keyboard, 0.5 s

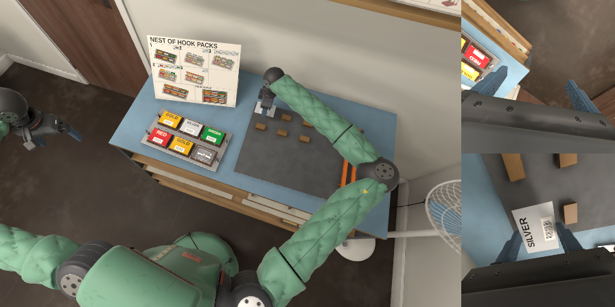R 184 922 610, 1 100 0, -30 0 -95, 65. L -570 709 332, 0 100 0, -98 0 -17, 110. Base. Camera 1000, 2 93 37, 100 -2 0

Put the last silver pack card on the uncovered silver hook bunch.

R> a87 r19 s67 e2 x3
